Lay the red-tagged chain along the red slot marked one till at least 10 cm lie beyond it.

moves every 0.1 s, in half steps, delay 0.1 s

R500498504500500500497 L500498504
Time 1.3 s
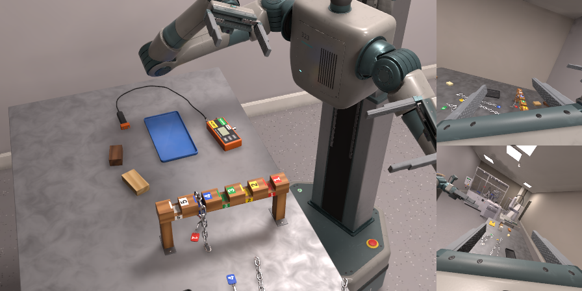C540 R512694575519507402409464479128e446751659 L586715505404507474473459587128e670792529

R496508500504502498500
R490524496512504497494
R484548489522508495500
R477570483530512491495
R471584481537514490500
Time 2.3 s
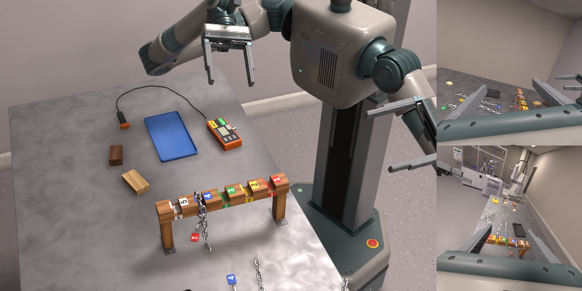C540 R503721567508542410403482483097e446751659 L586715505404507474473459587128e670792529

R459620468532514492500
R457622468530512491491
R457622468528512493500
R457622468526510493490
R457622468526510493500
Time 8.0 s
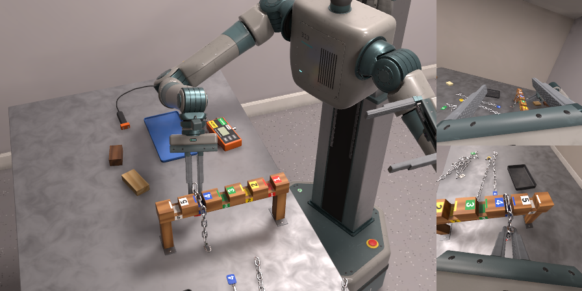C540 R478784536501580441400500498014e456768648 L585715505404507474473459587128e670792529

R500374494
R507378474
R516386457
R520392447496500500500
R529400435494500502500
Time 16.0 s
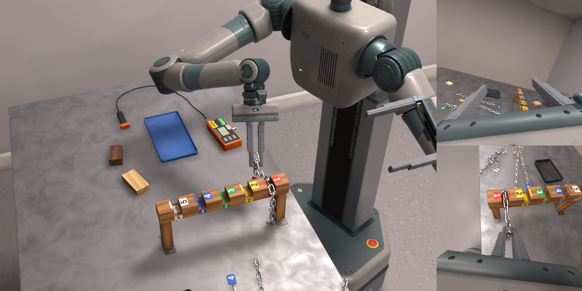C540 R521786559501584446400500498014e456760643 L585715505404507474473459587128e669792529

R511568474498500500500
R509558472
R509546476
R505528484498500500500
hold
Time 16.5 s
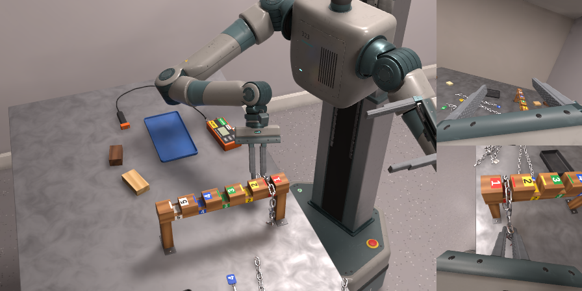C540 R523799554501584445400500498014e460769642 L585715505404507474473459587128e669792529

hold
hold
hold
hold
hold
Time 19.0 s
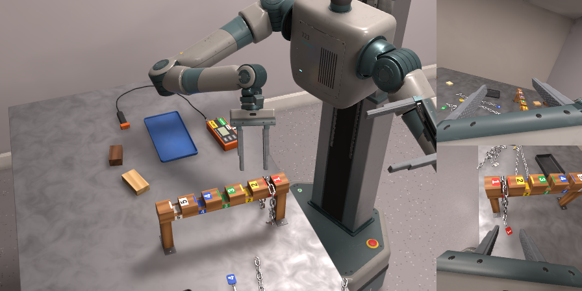C540 R519786567501583444400500498060e452759649 L585715505404507474473459587128e670792529

R490452538
R493470522
hold
R498494504
hold
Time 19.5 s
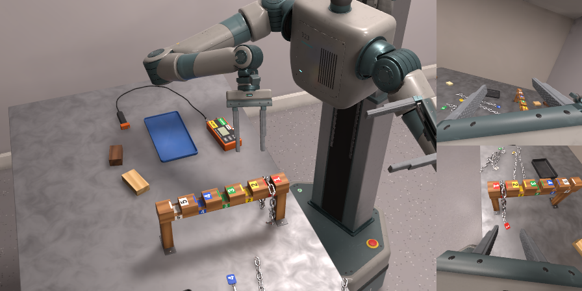C540 R517778572501583444400500498060e450754651 L585715505404507474473459587128e670792529

hold
hold
hold
hold
hold
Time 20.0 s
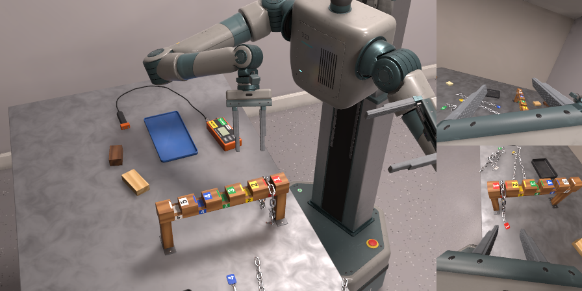C540 R517778572501583444400500498060e450754651 L585715505404507474473459587128e670792529

hold
hold
hold
hold
hold
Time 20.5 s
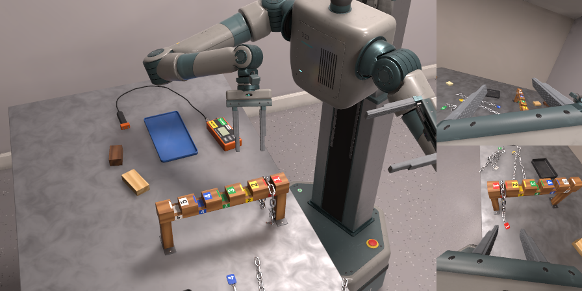C540 R517778572501583444400500498060e450754651 L585715505404507474473459587128e670792529

done
